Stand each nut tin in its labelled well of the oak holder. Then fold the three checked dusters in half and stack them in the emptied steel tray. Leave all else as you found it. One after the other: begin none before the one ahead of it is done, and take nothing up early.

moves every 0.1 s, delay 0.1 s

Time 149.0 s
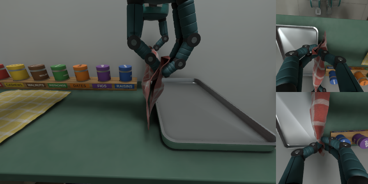C527 R511509340500600500400500501000t500493642i512506644m488506644e575462304 L509510296500600499400500501000t500493641i512481644m488484646e437431292 E497527

R519504506 L519504504
R520504504 L520504502
R520504502 L520505501
R521505501 L520505500e522503500
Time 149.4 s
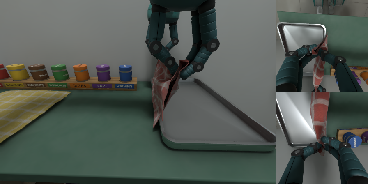C527 R520511342500600500400500501000t500493642i512506644m488506644e582463302 L518512297500600499400500501000t500493641i512481644m488484646e446434293 E497527

R521505500 L520506500e522502499
R521506500 L520506500
R520509500 L519508500
R520509500 L519509500
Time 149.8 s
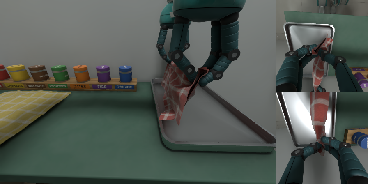C527 R529515342500600500400500501000t500493642i512506644m488506644e589464300 L527515297500600499400500501000t500493641i512481644m488484646e455436293 E497527

R519509500 L519510499
R519510500 L518510499
R518512499 L517511500
R517513500 L516513500
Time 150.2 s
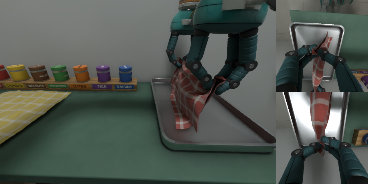C527 R538520342500600500400500501000t500493642i512506644m488506644e596466297 L535520297500600499400500501000t500493641i512481644m488484646e463440292 E497527

R517514500 L516514499
R515515500 L515515499
R514516499 L513516500e516509497
R513517500 L512517500
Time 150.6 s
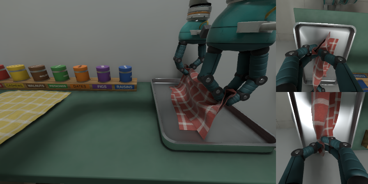C527 R544526342500600499400500501000t500493642i512506644m488506644e601469294 L541526297500600499400500501000t500493641i512481644m488484646e470445291 E497527

R512518500 L511517500
R511517500e507511495 L510518500
R509518500e505512495 L509518500
R507516500 L507516500
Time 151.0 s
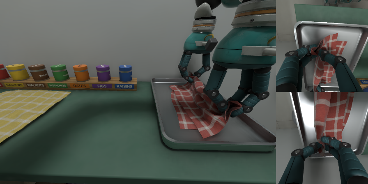C527 R549534342500600500400500501000t500493642i512506644m488506644e604473292 L546534297500600499400500501000t500493641i512481644m488484646e475451290 E497527

R505511500 L505510500
R503509499 L502508499
R501503500 L501504500
hold
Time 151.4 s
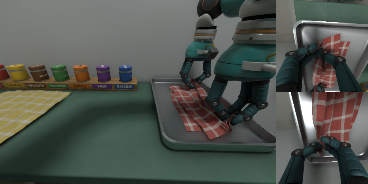C527 R550537342500600500400500501000t500493642i512506644m488506644e604475291 L547537297500600500400500501000t500493641i512480644m488484646e477453290 E497527

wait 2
Rt500517490i500486493m500487493 Lt500486490i500510497m500520492
Rt500504497i500499498m500499498 Lt500504499i500504500m500509497
Rt500487503i500513502m500514502 Lt500524504i500498502m500496500
Rt500481504i500519503m500519503 Lt500526504i500495502m500491501
Rt500480504i500519502m500519503 Lt500530504i500494502m500488501
